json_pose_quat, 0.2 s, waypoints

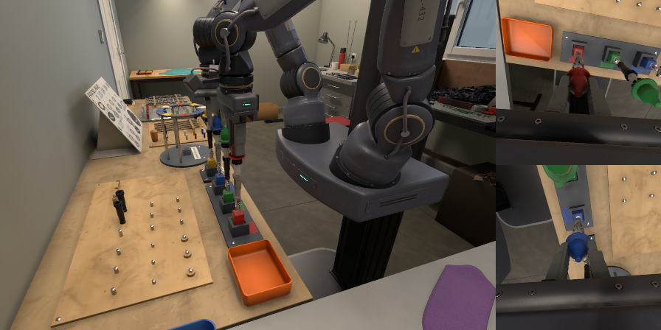R 376 -105 1002, 0 0 -100, 99 -11 0, 24. L 377 95 1002, 0 0 -100, 7 -100 0, 24. Base. Camera 531 612 1230, -29 -84 -45, -94 33 0
{"right": {"position": [0.376, -0.105, 1.002], "rotation": [0.001, 0.744, 0.668, -0.002], "gripper": 0.024}, "left": {"position": [0.377, 0.095, 1.002], "rotation": [0.001, 0.999, 0.034, 0.000], "gripper": 0.024}, "base": [0.000, 0.000, 0.000]}

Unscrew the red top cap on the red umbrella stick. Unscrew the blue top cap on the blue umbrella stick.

{"right": {"rotation": [-0.002, 0.560, 0.828, 0.001], "gripper": 0.018}, "left": {"position": [0.377, 0.095, 1.003], "rotation": [0.001, 0.962, 0.275, 0.000], "gripper": 0.018}}
